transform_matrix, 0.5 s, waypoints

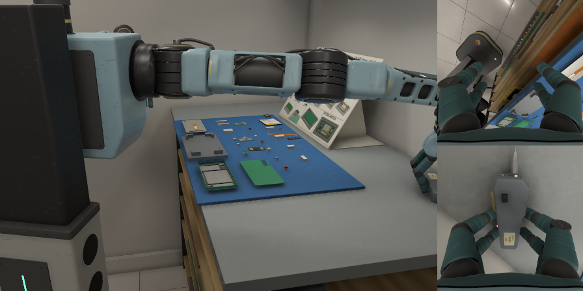R 212 -800 19, 16 -2 -99, 6 100 -1, 34, tips 19 -24 130, 19 26 131, -19 23 131, -19 -25 131. L 486 33 113, -9 -11 -99, 77 -63 0, 80, tips 19 48 131, 19 -48 131, -19 -48 131, -19 49 131. Base. Camera -657 -450 401, 93 17 -33, 17 -98 -1
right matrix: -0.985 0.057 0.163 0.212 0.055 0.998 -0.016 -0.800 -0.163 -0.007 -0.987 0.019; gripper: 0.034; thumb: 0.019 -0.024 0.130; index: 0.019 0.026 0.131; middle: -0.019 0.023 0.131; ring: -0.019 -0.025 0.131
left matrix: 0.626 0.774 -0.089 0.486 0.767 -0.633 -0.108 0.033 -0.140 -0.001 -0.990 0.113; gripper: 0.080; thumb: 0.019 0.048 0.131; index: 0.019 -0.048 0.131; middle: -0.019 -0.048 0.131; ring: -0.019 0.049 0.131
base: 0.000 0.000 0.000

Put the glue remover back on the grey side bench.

right matrix: -0.985 0.056 0.160 0.211 0.054 0.998 -0.017 -0.800 -0.161 -0.008 -0.987 0.017; gripper: 0.068; thumb: 0.019 -0.043 0.130; index: 0.019 0.041 0.131; middle: -0.019 0.042 0.131; ring: -0.019 -0.042 0.131
left matrix: 0.626 0.774 -0.089 0.486 0.767 -0.633 -0.108 0.033 -0.140 0.000 -0.990 0.113; index: 0.019 -0.048 0.132; middle: -0.019 -0.047 0.131
